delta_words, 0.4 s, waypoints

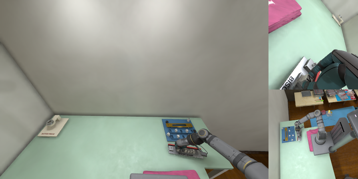R 312 736 310, 0 100 4, -98 -1 18, 4, tips 13 26 104, 14 48 106, 6 37 53. Base. Camera 1577, 0 58 81, 100 0 0

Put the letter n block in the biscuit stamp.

R right 0 tipaway 0 open 1t500498500i500501500m500500500 B500500500
